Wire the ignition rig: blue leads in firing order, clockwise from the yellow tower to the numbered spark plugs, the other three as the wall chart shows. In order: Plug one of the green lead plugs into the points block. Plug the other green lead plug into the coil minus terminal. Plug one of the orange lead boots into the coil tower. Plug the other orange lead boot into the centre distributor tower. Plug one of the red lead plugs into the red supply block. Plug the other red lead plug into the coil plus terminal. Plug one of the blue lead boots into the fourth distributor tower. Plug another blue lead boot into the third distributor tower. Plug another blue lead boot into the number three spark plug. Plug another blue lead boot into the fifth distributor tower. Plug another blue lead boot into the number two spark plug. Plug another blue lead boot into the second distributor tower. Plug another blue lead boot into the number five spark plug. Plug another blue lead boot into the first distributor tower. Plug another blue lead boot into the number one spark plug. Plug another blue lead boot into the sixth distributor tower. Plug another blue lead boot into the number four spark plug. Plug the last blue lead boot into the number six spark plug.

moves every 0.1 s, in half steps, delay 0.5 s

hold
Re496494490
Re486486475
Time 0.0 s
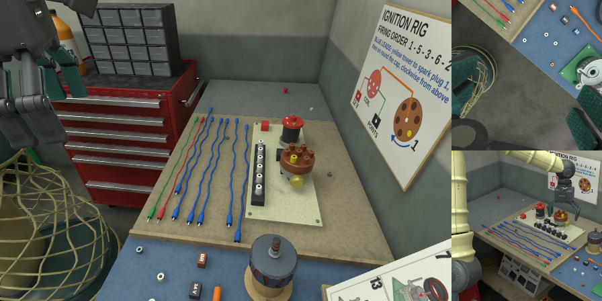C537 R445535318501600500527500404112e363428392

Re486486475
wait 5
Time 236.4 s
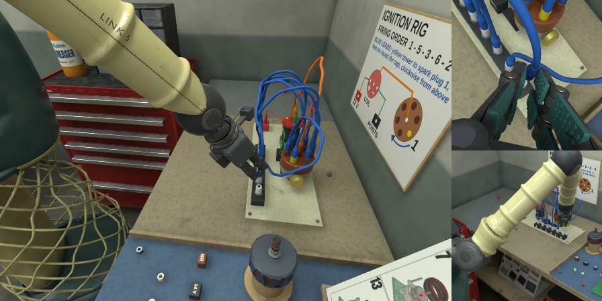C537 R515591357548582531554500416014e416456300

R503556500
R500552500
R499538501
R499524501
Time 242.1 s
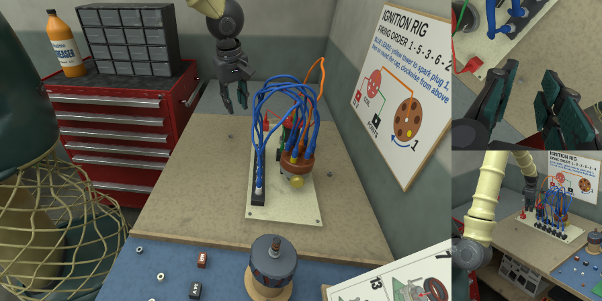C537 R505576413512598518407517469033e415437378

R500522534497538506503
R501524530497538506500
R503528525497538506500
R501528524497536506500
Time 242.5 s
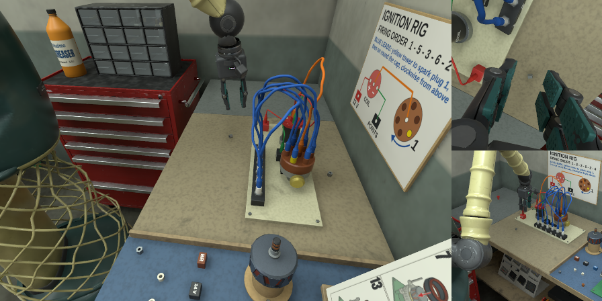C537 R505579422510599512401511496037e413440396

R501530521497536506500e507530541
R504530521497538503500e517524517
R504534518497538503500e524522504
R504534518499538504500e518526516
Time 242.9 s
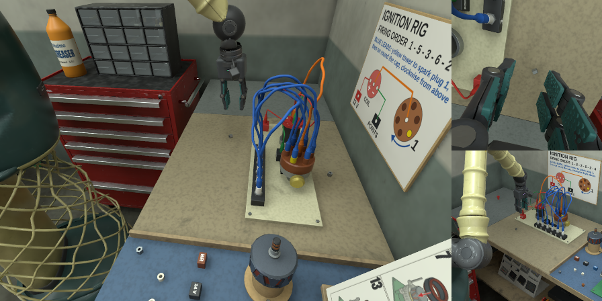C537 R505584429508599507403506524040e412446413

R503536523499538504500e511536534
R500540525499538504500e507540547
R500546525497536503500e509544548
R501554527497536503500e518542530
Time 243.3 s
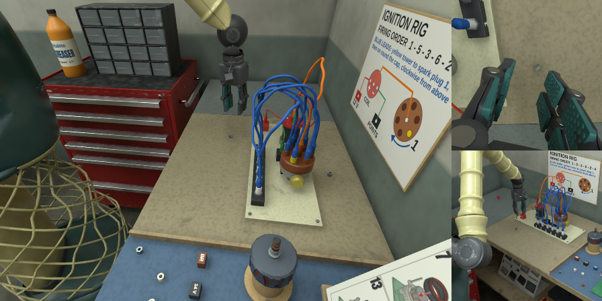C537 R505590434505600503414503550040e414452422

R500554523499530501500e524536513
R500546514500520500500
R497530506
R497512503500502500500
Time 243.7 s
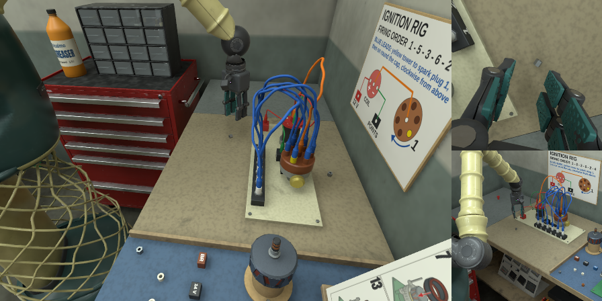C537 R506599439502600501432501573040e417460428

hold
hold
hold
hold
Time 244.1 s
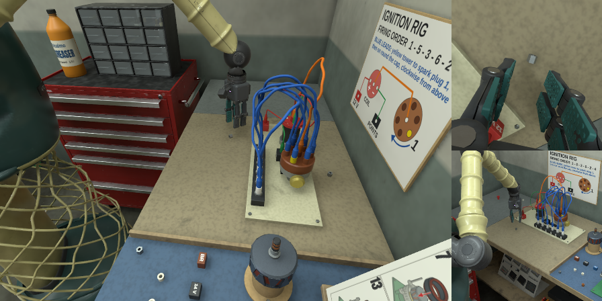C537 R506610443500600499449501586040e421468433

R500518500501498499482
R501538499
R501546499503498500500
R501540501
R497532500
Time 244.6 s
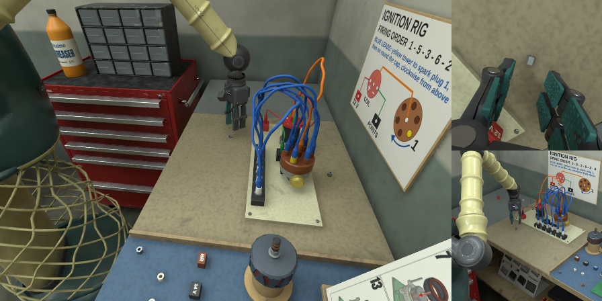C537 R506611444500600499450501587040e422469434

R497524500
R500512500
hold
hold
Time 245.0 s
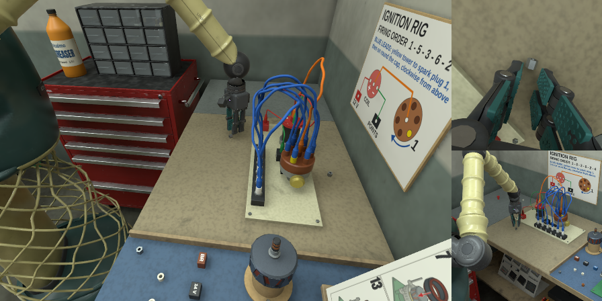C537 R506618444500600500449500586022e425472433

R500500500500500500479
hold
hold
hold
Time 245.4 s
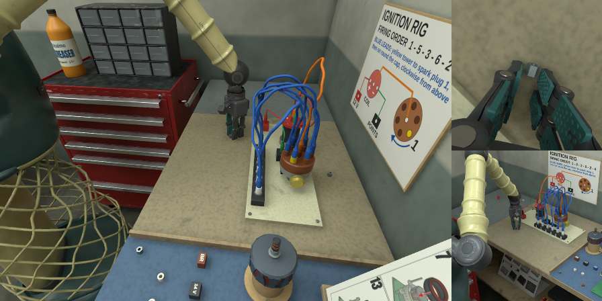C537 R506623444500600501449500586022e427475433

hold
hold
hold
hold
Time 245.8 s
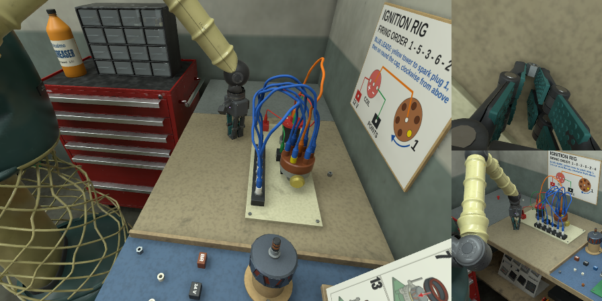C537 R506623444500600501449500586014e427475433

hold
R501500499
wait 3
R499484501503498494500
R497468500508496489500
R496462496517496480500
R494470494523494475500
R494478494523494472500
